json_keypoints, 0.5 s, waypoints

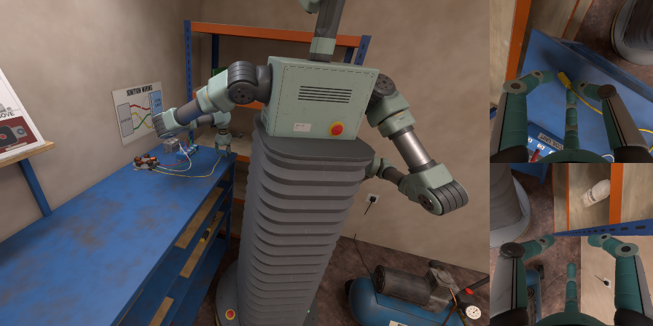R 200 -317 838, 55 25 -80, 64 -74 21, 59, tips 0 -38 146, 32 19 147, -32 19 147. L 420 247 878, 23 -9 -97, -78 -61 -12, 24, tips 0 10 147, 34 -20 147, -9 -5 147. Base. Camera -654 284 1427, 87 -12 -48, -9 -99 9
{"right": {"points": [134.0, -346.5, 933.5, 174.6, -287.3, 829.6, 225.2, -345.8, 846.1], "thumb": [0.0, -37.6, 146.3], "index": [32.4, 18.8, 146.6], "middle": [-32.3, 19.0, 146.8]}, "left": {"points": [392.7, 258.3, 994.8, 402.9, 233.8, 875.7, 437.0, 260.4, 881.2], "thumb": [0.0, 10.1, 146.6], "index": [33.8, -19.7, 146.7], "middle": [-8.8, -4.9, 146.7]}, "base": [0.0, 0.0, 0.000]}

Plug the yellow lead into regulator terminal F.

{"right": {"points": [134.3, -346.1, 933.6, 174.7, -286.8, 829.5, 225.7, -345.7, 846.2], "thumb": [0.0, -38.4, 147.1], "index": [32.4, 19.4, 146.7], "middle": [-33.4, 19.4, 146.7]}, "left": {"points": [371.1, 267.4, 993.1, 401.5, 233.9, 879.8, 434.4, 260.6, 889.1], "thumb": [0.0, 10.0, 146.5], "index": [33.6, -19.6, 146.7], "middle": [-8.7, -4.7, 146.6]}, "base": [0.3, -0.6, -0.001]}
